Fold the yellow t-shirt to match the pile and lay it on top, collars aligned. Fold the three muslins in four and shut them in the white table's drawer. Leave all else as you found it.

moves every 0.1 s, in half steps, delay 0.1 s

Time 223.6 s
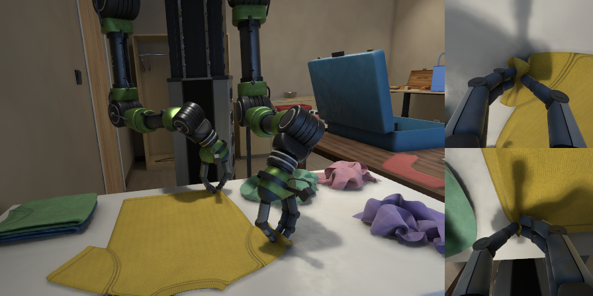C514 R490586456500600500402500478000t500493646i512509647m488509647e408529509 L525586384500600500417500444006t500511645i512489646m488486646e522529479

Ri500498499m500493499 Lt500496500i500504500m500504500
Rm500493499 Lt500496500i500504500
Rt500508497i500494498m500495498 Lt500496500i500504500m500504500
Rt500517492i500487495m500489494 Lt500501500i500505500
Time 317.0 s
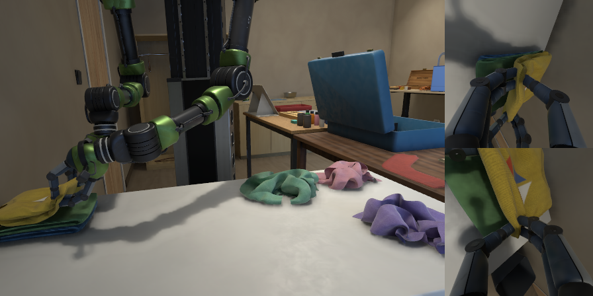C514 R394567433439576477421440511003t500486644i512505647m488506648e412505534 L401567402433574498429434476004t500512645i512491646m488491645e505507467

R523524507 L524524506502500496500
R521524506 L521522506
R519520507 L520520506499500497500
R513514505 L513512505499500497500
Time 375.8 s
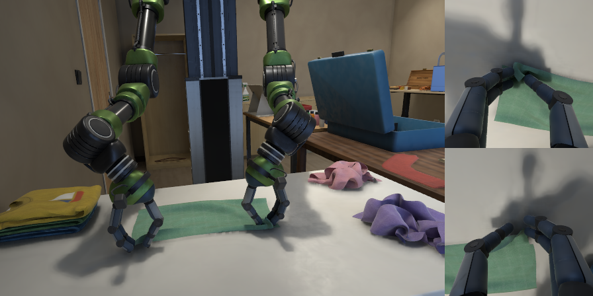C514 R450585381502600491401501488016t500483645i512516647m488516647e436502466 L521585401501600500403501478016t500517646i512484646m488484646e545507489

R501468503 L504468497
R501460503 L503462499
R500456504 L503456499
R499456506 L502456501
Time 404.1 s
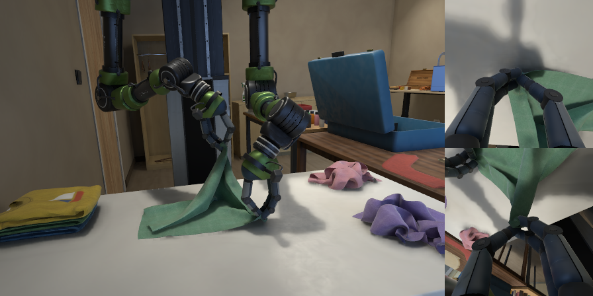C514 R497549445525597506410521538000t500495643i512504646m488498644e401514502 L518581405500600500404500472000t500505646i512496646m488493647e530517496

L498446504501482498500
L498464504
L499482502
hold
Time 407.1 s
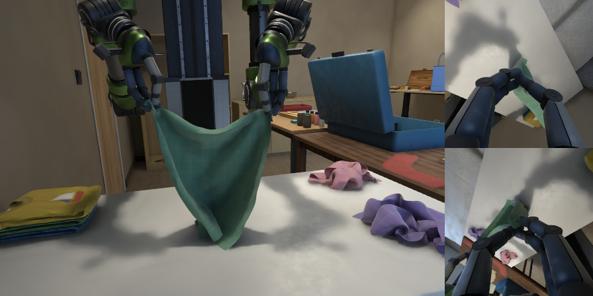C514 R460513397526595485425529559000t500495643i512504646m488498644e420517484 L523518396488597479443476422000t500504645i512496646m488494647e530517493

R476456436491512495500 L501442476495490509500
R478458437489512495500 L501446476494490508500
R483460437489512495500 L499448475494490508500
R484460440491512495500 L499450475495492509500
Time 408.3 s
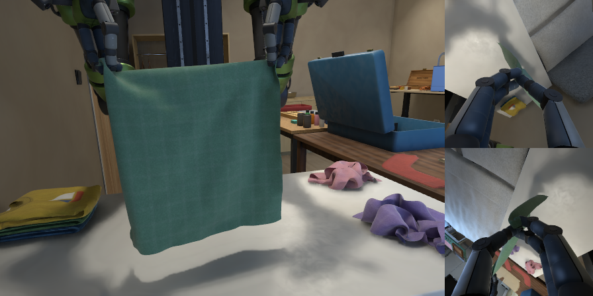C514 R453495368529591468438543566000t500495643i512504646m488498644e422513459 L522495383480593470458464417000t500504645i512496647m488494647e533515471

hold
hold
hold
hold
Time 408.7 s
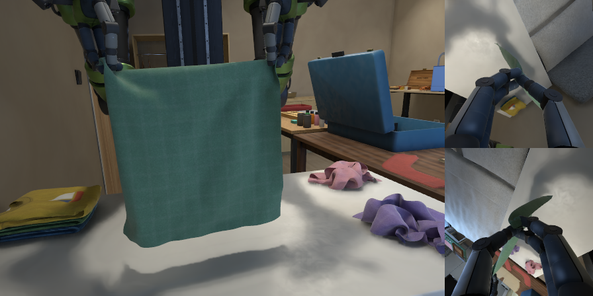C514 R453495368528590468438543566000t500495643i512504646m488498644e422513459 L522495383480593470458464417000t500504645i512496647m488494647e533515471

hold
R499498502
hold
hold
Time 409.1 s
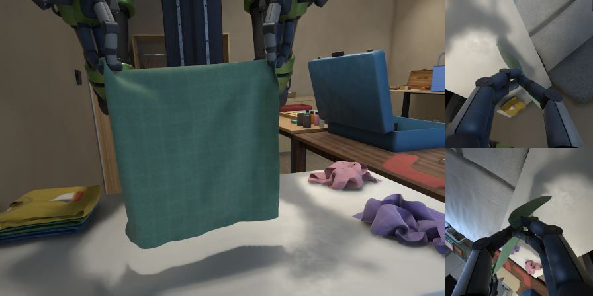C514 R453495368528590468438543566000t500495643i512504646m488498644e422513459 L522495383480593470458464417000t500504645i512496647m488494647e533515471

hold
hold
hold
hold
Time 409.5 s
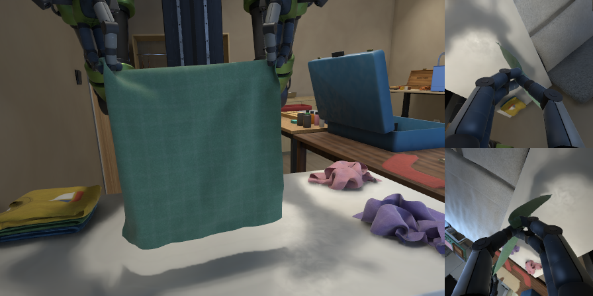C514 R453495368528590468438543566000t500495643i512504646m488498644e422513458 L522495383480593470458464417000t500504645i512496647m488494647e533515471

hold
hold
hold
hold
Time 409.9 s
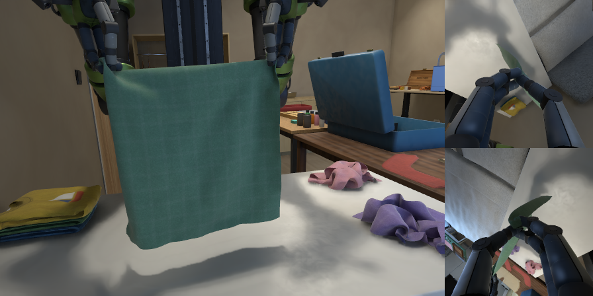C514 R453495368528590468438543566000t500495643i512504646m488498644e422513458 L522495383480593470458464417000t500504645i512496647m488494647e533515471

hold
hold
hold
hold
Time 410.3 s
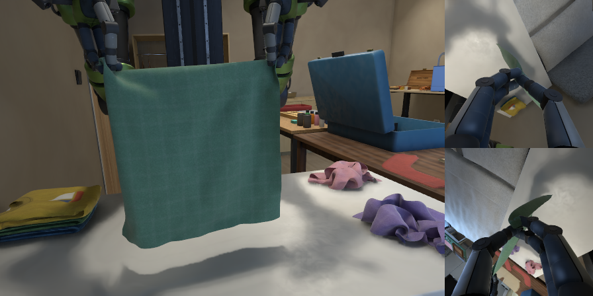C514 R453495368528590468438543566000t500495643i512504646m488498644e422513458 L522495383480593470458464417000t500504645i512496647m488494647e533515471

hold
hold
hold
hold
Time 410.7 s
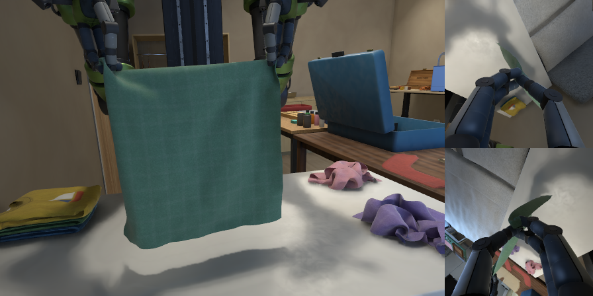C514 R453495368528590468438543566000t500495643i512504646m488498644e422513458 L522495383480593470458464417000t500504645i512496647m488494647e533515471

hold
hold
hold
hold
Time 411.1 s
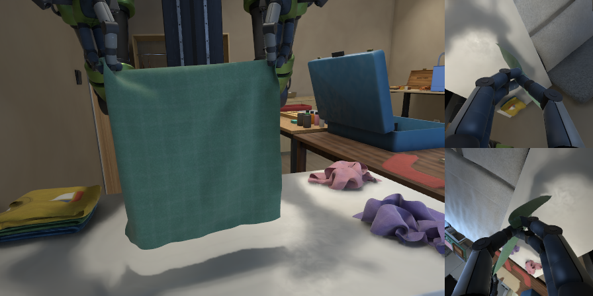C514 R453495368528590468438543566000t500495643i512504646m488498644e422513458 L522495383480593470458464417000t500504645i512496647m488494647e533515471

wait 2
R499502502 L502502501500498500500
R501514494503498504500 L512514499498492499500
R502528487506494505500 L524528497497486496500
R502538487508490506500 L527538496496484494500
R499542493508490506500 L522542500496484494500
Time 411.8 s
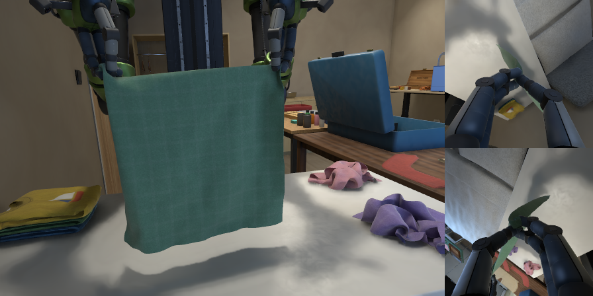C514 R453498366527592471436540566000t500495643i512504646m488498644e422513458 L525498383482593468462464415000t500504645i512496647m488495647e533515473

R496544507508492506500 L512546511500488496500
R492546521507496504500 L503546524504494500500
R487546538508498502500 L496546538508500502500
R484546548510500503500 L494544551510502503500
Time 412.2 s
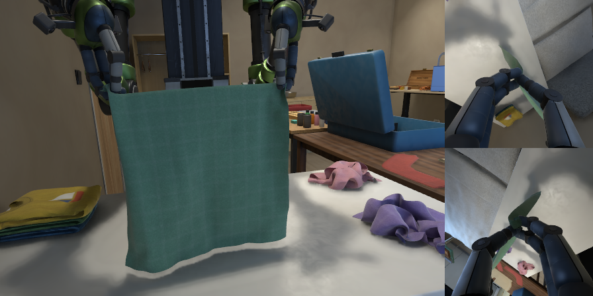C514 R453507368526594477432535564000t500495643i512504646m488498644e422513459 L526507384485594468466465413000t500504645i512496647m488495647e532517482

R483542556512500504500 L493542557514506503500
R482538558512502504500 L492536559518510505500
R480534562512502504500 L491534563521514508500
R481532564512502504500 L490530564522516509500
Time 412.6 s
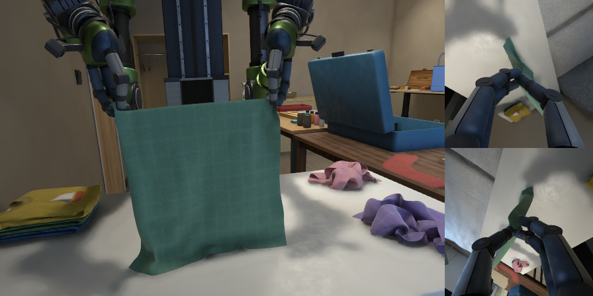C514 R451514377525595483432530567000t500495643i512504646m488498644e421515468 L524514394482596477463472411000t500504645i512496647m488495647e530517490

R479530568512502504500 L490530569524516510500
R480528570513502505500 L489528571525516508500
R479526572513502505500 L488526572525516508500
R479526572513500505500 L488526572524516510500
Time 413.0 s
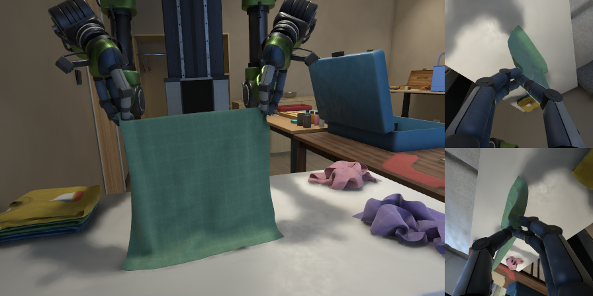C514 R448520389524597490432524569000t500495643i512504646m488498644e420517478 L521520406474596493456482412000t500504645i512496647m488495646e530517495

R479528572513500505500 L488526572522516509500
R479526572513500505500 L489526575522514509500
R481526573513500505500 L489526575521512506500
R481524573513498505500 L488526572521510506500
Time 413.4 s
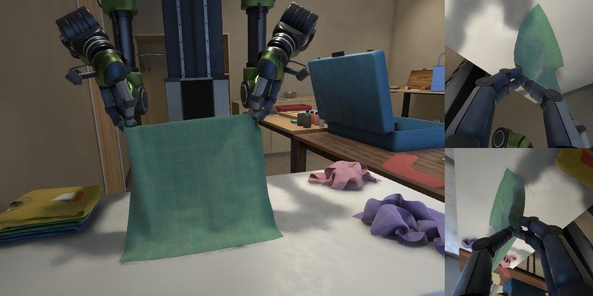C514 R445525402522598498432516571000t500495643i512504646m488498644e420517489 L519525419469595508450491414000t500504645i512496647m488495646e528517501

R480526570513498505500 L489526571521510506500
R480526570513498505500 L489526571521510508500
R480528570514498503500 L488526572519508507500
R480528570516496504500 L488528572516506504500
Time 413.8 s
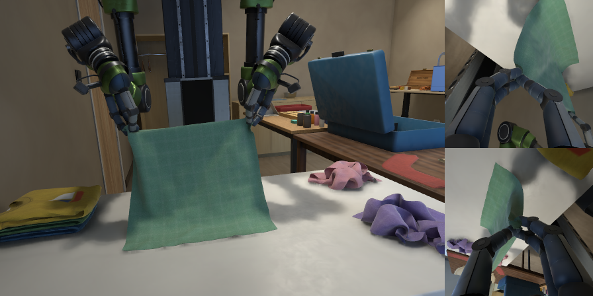C514 R442529415520598506431509571000t500495643i512504646m488498644e420517499 L516530432465591522445499417000t500504645i512496647m488496646e526516509

R482530561516496504500 L489530562513502502500
R484532548513496505500 L492532550510498498500
R488538532512498504500 L494536533504490493500m500517491
R493542519 L498540521497482487500
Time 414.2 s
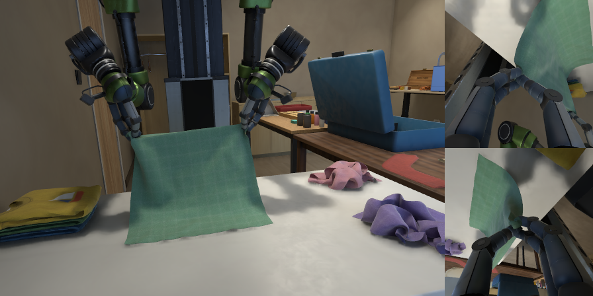C514 R440535425518597516429502570000t500495643i512504646m488498644e421515507 L513535442465589528445505417000t500504645i512496647m488496646e523513519

R495546511505500503500 L500544513492478485500
R495548506504500505500 L501546512490478484500
R495550504504502505500 L502548510490480484500
R496546503504502505500 L504546506492482485500
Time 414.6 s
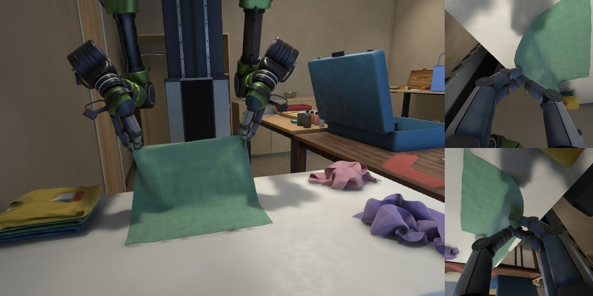C514 R439543427517597520429498570000t500495643i512504646m488498644e421514511 L513543444469593521457506410000t500504645i512496647m488496646e523509530

R497532501 L503532504495488488500
L504514502496494494500
hold
hold
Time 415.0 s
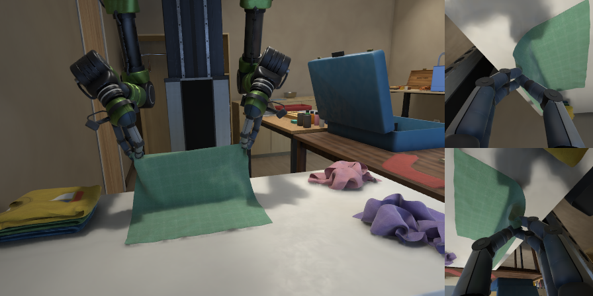C514 R439549428516596521430496571000t500495643i512504646m488498644e421514512 L513549444473595516463505407000t500504645i512496647m488496646e526506537

L504500502
hold
hold
R497510492504500505500 L504512493502500496500
R502522483510502507500 L504524484505498494500
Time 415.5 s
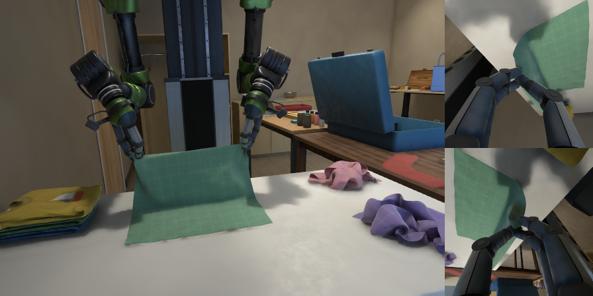C514 R439549427516596521430496571000t500495644i512504646m488498644e421514512 L513549444473595516463505407000t500504645i512496647m488496646e525506537

R504530471512502511500 L505532473508498493500
R507532465512504511500 L507532465511500492500
R507528456512504511500 L510528458513502496500
R508526453513502509500 L513526453515504497500
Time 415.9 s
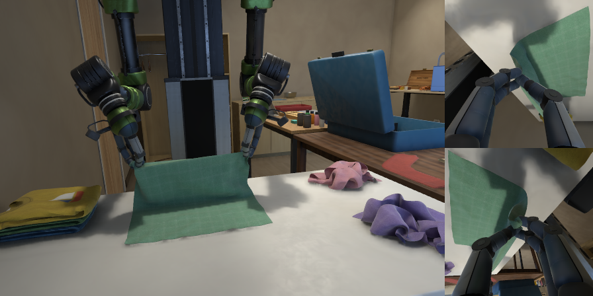C514 R441554423511595529431487571000t500495643i512504646m488498644e419516505 L514554440477595521464511407000t500504645i512496647m488496646e528509531

R509524446515502510500 L514524446515506497500
R510524445515502510500 L515524445515506497500
R510528445515502510500 L515526445517506497500
R509532446515502510500 L514532446517504497500
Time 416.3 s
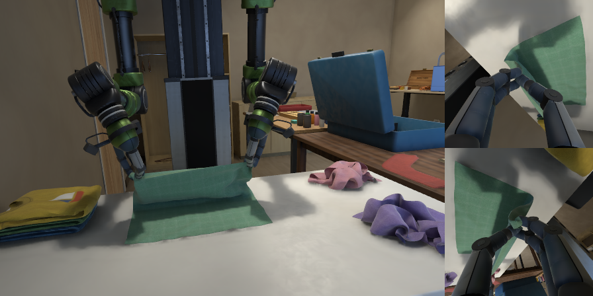C514 R443559414506592538433476570000t500495643i512504646m488498644e419517492 L516559430479593530462521410000t500504645i512496647m488496646e529514517

R508538450515502510500 L514536451517504497500
R508540453512502511500 L513540453515502497500
R507544456512502511500 L513544457516502495500
R506546458513502509500 L511546461516502495500
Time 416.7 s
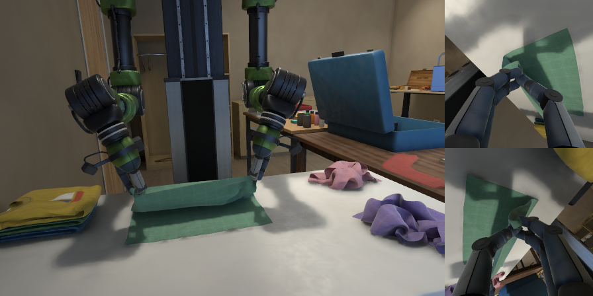C514 R445566405502589546436466568000t500495643i512504646m488498644e421517478 L518566421481589541460531414000t500504645i512496647m488496646e529517502

R505546464513500509500 L511546465518500496500
R505546469513500509500 L509546469517500497500
R503546472513500509500 L508544475517500497500
R501544476514500507500 L508544479516500499500
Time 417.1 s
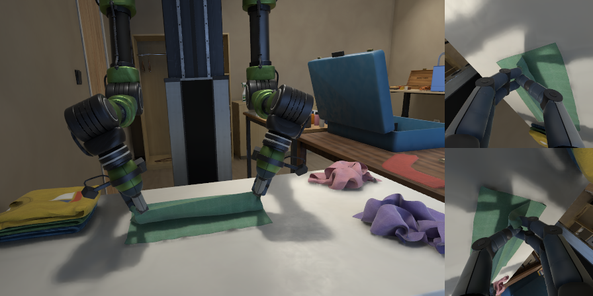C514 R446574399497584554438456565000t500495643i512504646m488498644e423515467 L519575415482585550461541418000t500504645i512496647m488496646e530517489

R500542482512500506500 L506542483516500499500
R501540485511500505500 L507540486514498498500
R498526490 L505526491
R497512496
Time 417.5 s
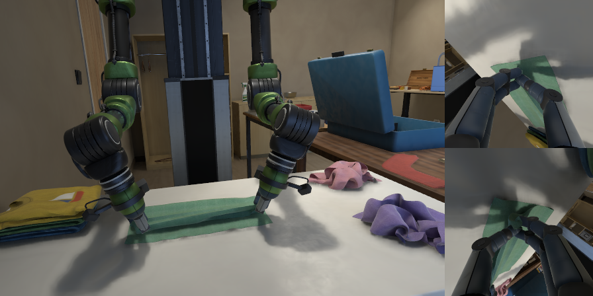C514 R447582396495579562440448561000t500495643i512504646m488498644e425512457 L520582412482579558461549422000t500504646i512496647m488496646e531516480

hold
hold
hold
hold
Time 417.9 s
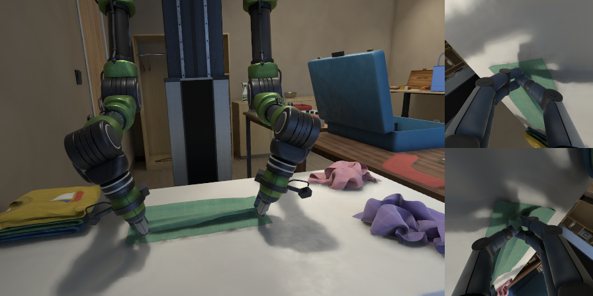C514 R447583395495579562440448561000t500495643i512504646m488498644e425512455 L520583412482579559462549422000t500504646i512496647m488496646e531516478

R499500497 L502500496
R501500494 L501500494
R503500495 L499500493
R503500495 L499500493
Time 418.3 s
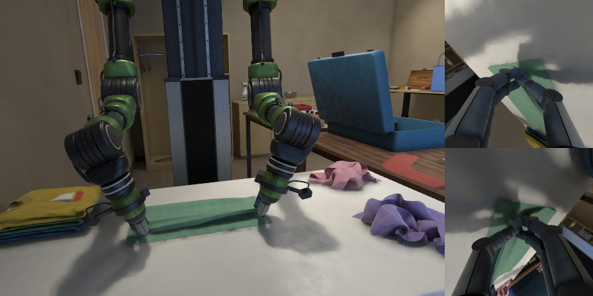C514 R447583394495579562440448561000t500495643i512504646m488498644e425511455 L520583411482579559462549422000t500504645i512496647m488496646e531516478

R502500496
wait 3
Rt500519489i500482490m500488493 Lt500476485i500518490
Rt500512493i500489494m500495496 Lt500485490i500511493m500509494
Rt500498499i500503498m500509500 L500496500t500502497i500497498m500496499
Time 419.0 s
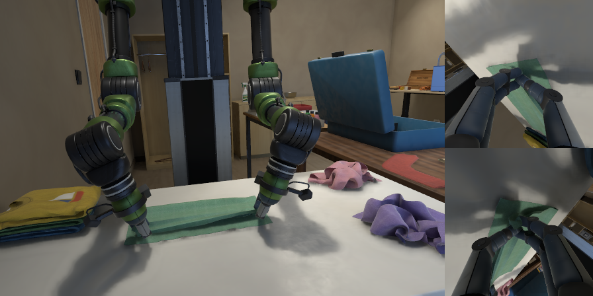C514 R448583394494579562440448561000t500495643i512504646m488498644e426511453 L519583410483579559462549422000t500504645i512496647m488496646e531516477

Rt500487502i500512500m500514501 Lt500514500i500487500m500487501
Rt500485503i500514501m500517503 Lt500515501i500486501m500486502
Rt500487503i500512501m500517503 Lt500513501i500488501m500489501
Rt500495501i500505501m500509502 Lt500505501i500495501m500495501
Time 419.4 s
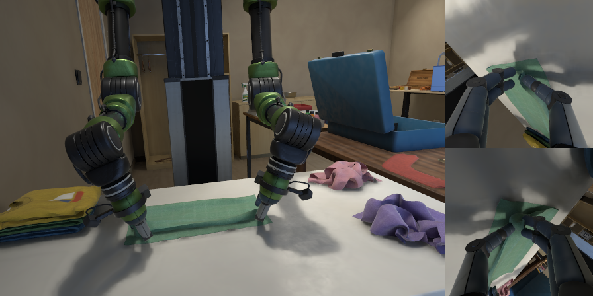C514 R448583394494579562440448561014t500483645i512516647m488513646e426511453 L520583410483579559462549422016t500517645i512484646m488484646e531516476

Rt500499500i500501500m500503500 Li500499500m500499500
hold
R500498500t500501500 Lt500499500
hold
hold
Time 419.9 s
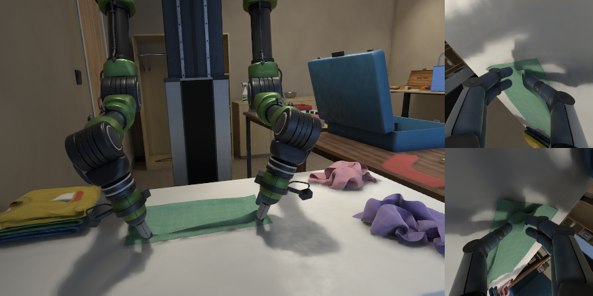C514 R448583394494579561440448561021t500480646i512518647m488518646e426511453 L520583410483579559462549422021t500520646i512482647m488482647e531516476

hold
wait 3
R500498500492498498500 L501498498492502498500
R500496496484496496500 L502498496483502498500
R501496494476494494500 L503498495475502496500
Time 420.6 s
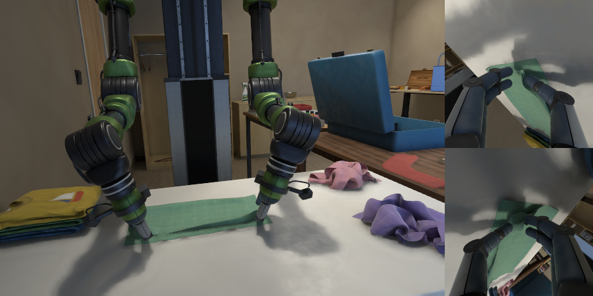C514 R448583393494580559439450562020t500481646i512518647m488518646e426511454 L520583409483581557462548421021t500519646i512482647m488482647e531516477

R501498494472494493500 L504498493473502495500
R499498493470494493500 L505498491469500495500
R500500491468494493500 L505500489467502494500
R499500488467492494500 L505502489467502494500
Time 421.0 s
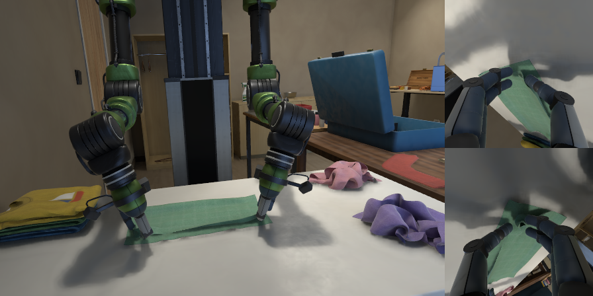C514 R448583391496589545435463567020t500481646i512518647m488518646e424514461 L520583407486590542462534414021t500519646i512482647m488482647e531517484

R500500487465492493500 L505502487466504492500
R501500485464494495500 L505502487465504489500
R501500485462496496500 L505502485464504486500
R500500482462496496500 L509502482464504486500
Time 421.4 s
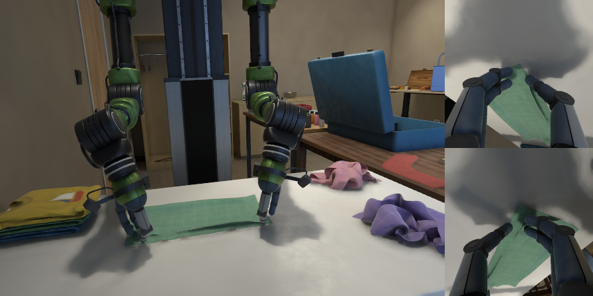C514 R448583388498597524431481570020t500481646i512518647m488518646e423516470 L522584404492597523461518410021t500519646i512482647m488482647e530517493

R499500479465496498500 L510502476466504487500
R499500470472498497500 L513500466473502491500
R499500462481498497500 L516500459482502495500
R499498466489494499500 L514496464490504497500
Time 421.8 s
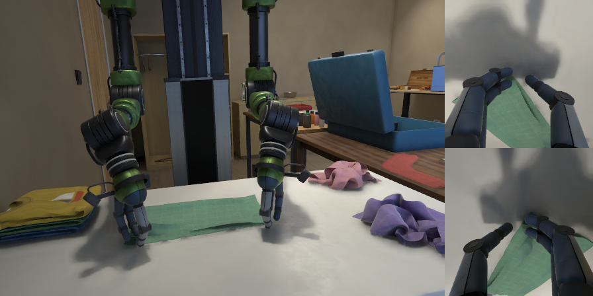C514 R448583383499600504430496571020t500481646i512518647m488518646e422517477 L524584399499600504460503408021t500519646i512482647m488482647e530517499

R500492478494488499500 L510492476494508499500
R500482491496484500500 L503482490496510498500
R500470500498480499500 L502470496498512499500
R499460502500480500500 L500458500498514499500
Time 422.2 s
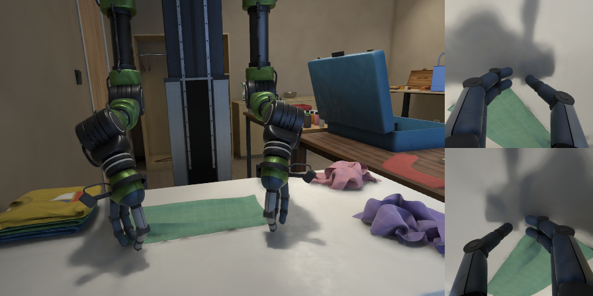C514 R448582378500600500425499566020t500481646i512518647m488518646e422516475 L525582394500600500456501410021t500519646i512482647m488482647e530517496

R500456500500480500500 L500452500500514500500
R500454500500482500500 L500450500500512500500
R500454500500484500500 L501452498500512500500
R500466500 L500466500
